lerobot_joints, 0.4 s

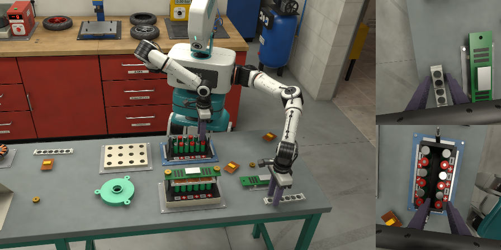R joints 126 -4 -112 103 -56 62 -21, 315 70 86, 0 0 -100, -93 -37 0, 44. L joints 103 45 -122 56 111 -77 -60, 573 435 22, 0 0 -100, -91 -41 0, 44. Torso joints 336. Base. Camera 1633 279 1094, -80 -17 -58, -23 97 4
{"right_j1.pos": 125.9, "right_j2.pos": -4.0, "right_j3.pos": -112.2, "right_j4.pos": 103.0, "right_j5.pos": -56.1, "right_j6.pos": 62.2, "right_j7.pos": -20.9, "right_grip.pos": 34, "left_j1.pos": 102.8, "left_j2.pos": 44.8, "left_j3.pos": -121.8, "left_j4.pos": 55.5, "left_j5.pos": 111.0, "left_j6.pos": -76.8, "left_j7.pos": -60.2, "left_grip.pos": 34, "t1.pos": 336.4, "forward.pos": 0.0, "left.pos": 0.0, "turn_left.pos": 0.0}

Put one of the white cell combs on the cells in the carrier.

{"right_j1.pos": 130.0, "right_j2.pos": 7.6, "right_j3.pos": -109.6, "right_j4.pos": 106.5, "right_j5.pos": -53.2, "right_j6.pos": 69.4, "right_j7.pos": -27.0, "right_grip.pos": 34, "left_j1.pos": 105.6, "left_j2.pos": 49.1, "left_j3.pos": -124.0, "left_j4.pos": 55.2, "left_j5.pos": 111.5, "left_j6.pos": -78.3, "left_j7.pos": -65.2, "left_grip.pos": 34, "t1.pos": 337.0, "forward.pos": 0.0, "left.pos": 0.0, "turn_left.pos": 0.0}
